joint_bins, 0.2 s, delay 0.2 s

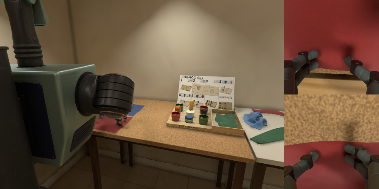R joints 58 -20 36 -10 -96 -156, 644 -28 17, 0 2 -100, -99 13 1, 50, tips 0 -34 145, 12 33 146, -12 33 147. L joints 55 -7 45 -3 -99 -2, 669 170 17, 1 -1 -100, -99 12 -2, 50, tips 0 34 145, 12 -33 146, -12 -33 147. Torso joints 636. Base. Camera -329 -415 510, 93 23 -28, 24 -97 -2

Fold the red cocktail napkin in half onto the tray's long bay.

129 128 127 128 128 128 60 128 129 128 128 128 128 128 127 128 128 128 127 128 128 128 79 128 128 128 128 129 128 128 129 128 128 128 128 128
